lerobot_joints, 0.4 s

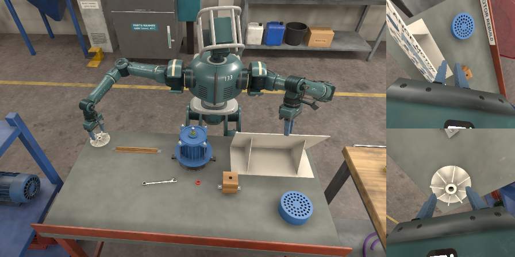R joints 89 110 -105 85 -88 74 -96, 217 -668 812, 0 0 -100, 95 -32 0, 70. L joints 100 65 -66 114 93 -112 -80, 416 311 1087, 26 6 -96, 76 -63 17, 19. Torso joints 331. Base. Camera 1198 -20 1839, -72 -7 -69, -8 100 -1
{"right_j1.pos": 88.8, "right_j2.pos": 109.5, "right_j3.pos": -105.0, "right_j4.pos": 85.0, "right_j5.pos": -88.4, "right_j6.pos": 74.1, "right_j7.pos": -96.1, "right_grip.pos": 64, "left_j1.pos": 100.0, "left_j2.pos": 64.6, "left_j3.pos": -65.7, "left_j4.pos": 113.8, "left_j5.pos": 93.4, "left_j6.pos": -111.6, "left_j7.pos": -80.1, "left_grip.pos": 17, "t1.pos": 331.0, "forward.pos": 0.0, "left.pos": 0.0, "turn_left.pos": 0.0}

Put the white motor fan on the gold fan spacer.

{"right_j1.pos": 87.8, "right_j2.pos": 107.9, "right_j3.pos": -109.4, "right_j4.pos": 83.5, "right_j5.pos": -86.7, "right_j6.pos": 68.5, "right_j7.pos": -97.0, "right_grip.pos": 64, "left_j1.pos": 100.0, "left_j2.pos": 64.6, "left_j3.pos": -65.6, "left_j4.pos": 113.8, "left_j5.pos": 93.4, "left_j6.pos": -111.5, "left_j7.pos": -80.1, "left_grip.pos": 17, "t1.pos": 331.0, "forward.pos": 0.1, "left.pos": 0.0, "turn_left.pos": 0.0}
